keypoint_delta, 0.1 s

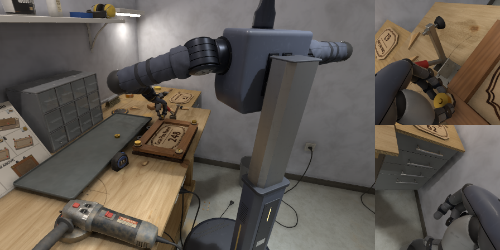R 472 423 1341, 0 100 0, -60 0 80, 18, tips 15 24 125, 15 69 126, 6 44 74, -9 40 66, -21 39 60. L -140 520 1157, 0 100 0, -59 1 -80, 18, tips 25 -31 124, 24 -64 125, 4 -65 126, -10 -43 56, -22 -42 51. Base. Camera 586, 2 45 90, 100 -4 0

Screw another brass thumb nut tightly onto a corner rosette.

R501500500502500496496500503t500500500i500499500m500500500l500500499 L501499500498500494504501501t500502500i500498500m500498500r500500500l500500500 B500500500
